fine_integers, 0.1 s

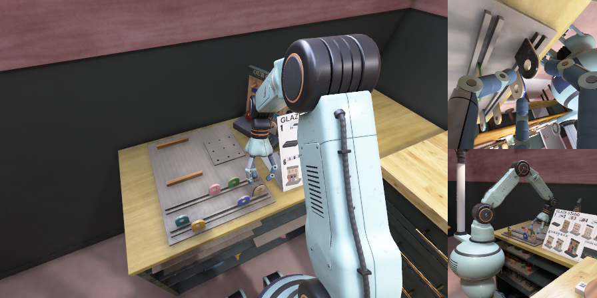R 368 -85 94, -46 19 -87, -89 -1 46, 48, tips 0 -17 147, 34 19 147, -34 19 147. Base. Camera 45 180 697, 61 -25 -75, -38 -92 0
36757,-8464,9395,19803,-20574,-6963,4785,0,-1707,14666,3430,1941,14721,-3419,1936,14715,0,0,0

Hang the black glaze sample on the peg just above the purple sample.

36589,-8449,8999,19808,-20579,-6967,4774,0,-1715,14669,3370,1959,14736,-3411,1945,14776,2,-20,0
